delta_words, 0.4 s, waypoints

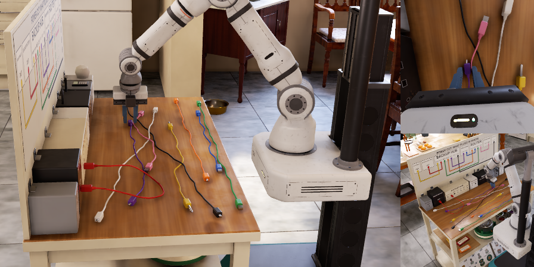R -217 686 1823, -4 97 25, 99 1 15, 22. Base. Camera 1471, 1 37 93, 100 -3 0

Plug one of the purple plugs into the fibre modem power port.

R down 7 away 1 cw 1 close 22 B500500500
